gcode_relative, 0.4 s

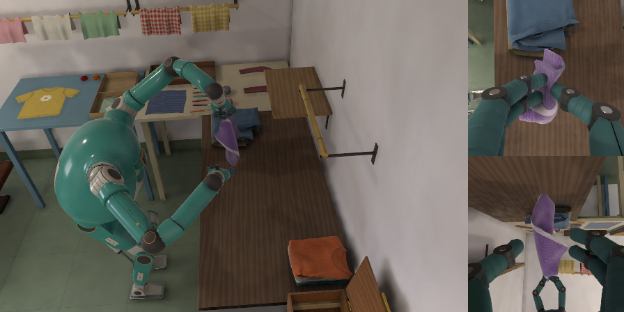R 531 -113 1001, 15 84 -52, -99 14 -7, 53, tips 0 -35 145, 12 35 146, -12 35 146. L 561 145 1103, 17 47 -87, 98 -11 14, 4, tips 0 13 144, 12 -6 146, -12 -10 144. Base. Camera 565 -1330 2170, 1 74 -67, 100 -6 -5

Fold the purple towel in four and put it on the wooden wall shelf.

T1 G91 G1 X-2.2 Y4.7 Z5.2 A1.1 B0.3 C-4.5 S48.0
T1 M100 (thumb) 0.0 0.7 0.4
T1 M100 (index) 0.0 -2.0 0.5
T1 M100 (middle) 0.0 -1.5 0.5
T2 G91 G1 X3.1 Y-6.6 Z0.3 A-1.3 B-1.9 C5.5 S0.3
